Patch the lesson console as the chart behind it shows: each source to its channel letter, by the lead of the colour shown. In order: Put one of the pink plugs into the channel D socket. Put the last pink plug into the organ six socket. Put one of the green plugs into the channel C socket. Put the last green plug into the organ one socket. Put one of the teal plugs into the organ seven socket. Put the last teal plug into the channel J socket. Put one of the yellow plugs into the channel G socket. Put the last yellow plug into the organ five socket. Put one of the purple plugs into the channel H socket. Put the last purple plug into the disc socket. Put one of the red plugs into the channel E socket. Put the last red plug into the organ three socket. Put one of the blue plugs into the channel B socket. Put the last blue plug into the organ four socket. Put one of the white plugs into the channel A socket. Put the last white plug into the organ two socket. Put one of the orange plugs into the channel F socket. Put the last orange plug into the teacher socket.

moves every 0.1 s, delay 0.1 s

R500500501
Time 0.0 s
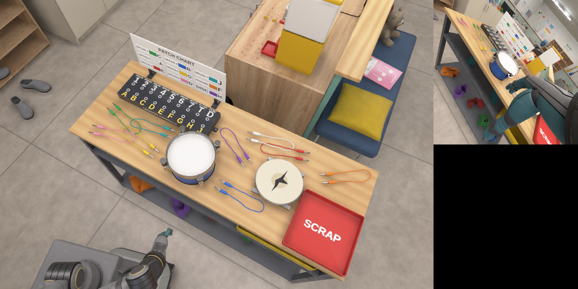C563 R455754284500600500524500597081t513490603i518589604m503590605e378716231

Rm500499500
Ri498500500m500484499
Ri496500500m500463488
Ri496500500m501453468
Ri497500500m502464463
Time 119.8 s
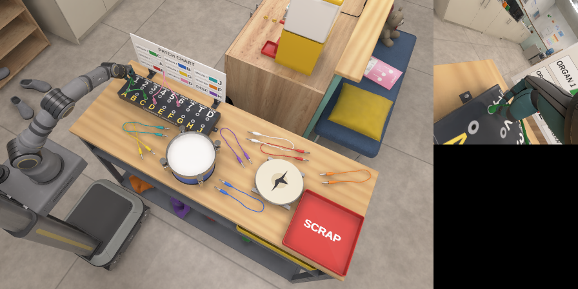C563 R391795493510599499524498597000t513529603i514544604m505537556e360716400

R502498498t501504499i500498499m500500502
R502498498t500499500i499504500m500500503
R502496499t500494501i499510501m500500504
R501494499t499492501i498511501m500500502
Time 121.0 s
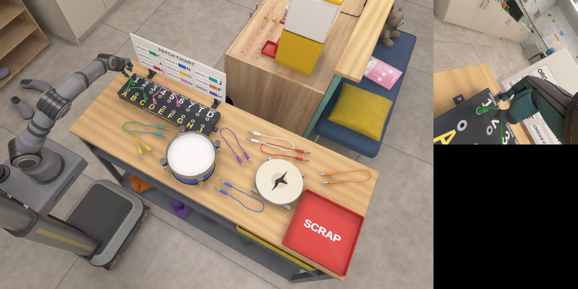C563 R392782492510600498525500597013t512522605i513557606m505537563e359712396

hold
hold
R498498489
R495495478
R491491464
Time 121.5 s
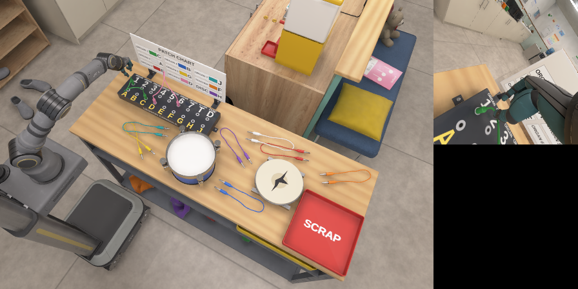C563 R392781491510600498524500597013t512522605i513557606m505537563e359712396

R486489458500500499500
R479492460499500497500
R469496468498499494500
R457504485496499490500
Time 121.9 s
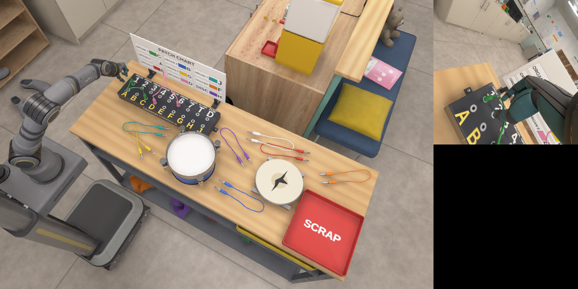C563 R388778479511599498525499597013t512522605i513557606m505537563e353703386

R447509500495499486500
R439513513495499483500e451486526
R434514521495499482500
R432515525496499481500
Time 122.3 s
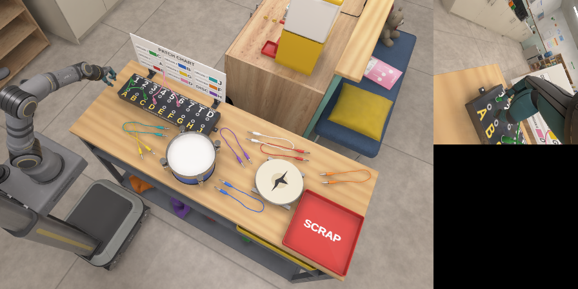C563 R373781477525597493523501597013t512522605i513557606m505537563e338696389

R431515527497498480500
R430516528497498479500
R430516528497498479500
R431517527497498479500
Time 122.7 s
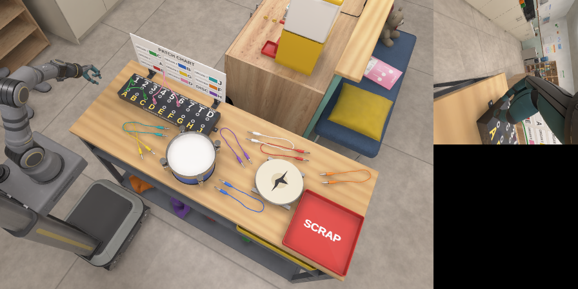C563 R351786485545589489522501598013t512522605i513557606m505537563e329697400

R434517525497498480500
R442515521497499483500
R453512517497499486500
R470508510
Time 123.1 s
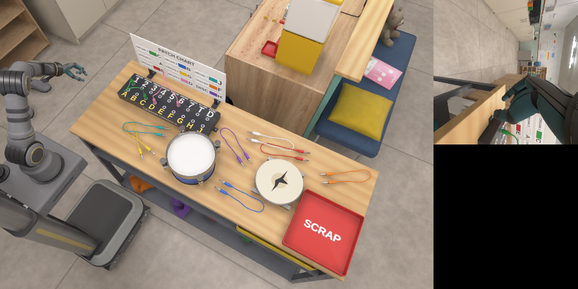C563 R330791493564576487520500598013t512522605i513557606m505537563e322706415

R485504505499499495500
hold
hold
hold
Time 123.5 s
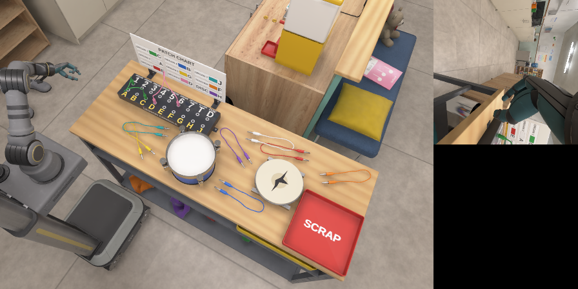C563 R323793496570570486520500598013t512522605i513557606m505537563e318711420

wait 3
R502500500
hold
hold
B500498500
R501499500 B500492500
B499484500
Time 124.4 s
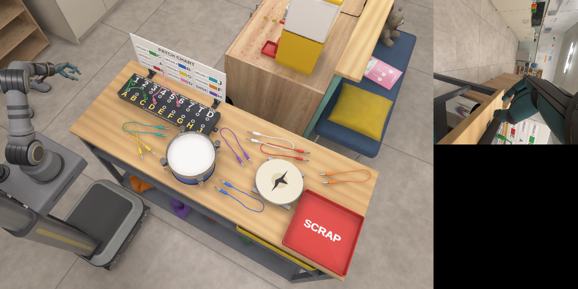C563 R323793496570570486519500598013t512522605i513557606m505537563e318711420

B499475500
B499466500
B499458500
B498451499
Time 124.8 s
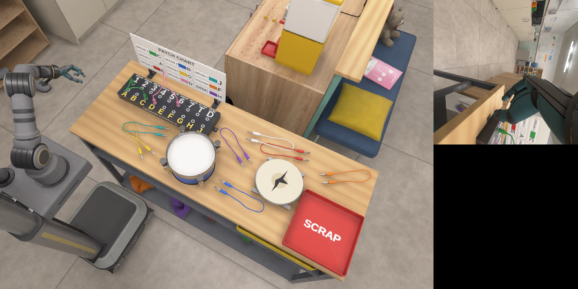C563 R331793491570570486519500598013t512522605i513557606m505537563e326711415

B498445499
B498439499
B498435500
B498432500
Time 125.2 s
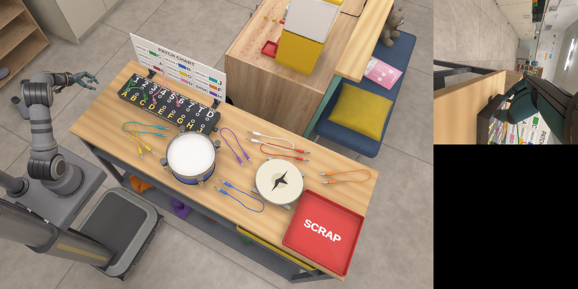C563 R351793479570570486520500598013t512522605i513557606m505537563e346711404

B497429500
B497427499
B497427499
B498428500
